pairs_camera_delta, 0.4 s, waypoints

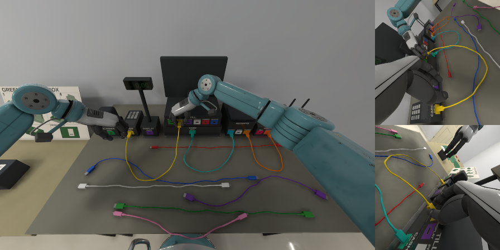R -32 -10 581, -5 58 81, -99 5 -9, 9, tips 24 40 123, 24 65 128, 6 64 127. L -268 43 471, -4 63 78, -94 25 -25, 26, tips 15 -26 124, 21 -68 126, 4 -67 126. Base. Head 0 46. Camera 520, 0 -70 -71

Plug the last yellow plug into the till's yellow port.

R: position x=+16 y=-12 z=+16 rotation rx=+1.7 ry=+2.2 rz=+0.7 grip=-9 thumb thumb_x=-4 thumb_y=+26 thumb_z=-14 index index_x=-5 index_y=-30 index_z=-13 middle middle_x=-1 middle_y=-15 middle_z=-6 | L: position x=+2 y=-1 z=+3 rotation rx=-0.4 ry=+0.6 rz=+0.1 grip=+1 thumb thumb_x=+0 thumb_y=+0 thumb_z=+0 index index_x=+0 index_y=+0 index_z=+0 middle middle_x=+0 middle_y=+0 middle_z=+0 | base forward=+0 left=+0 turn_left=+0.0 | head pan=+0.1 tilt=+0.0
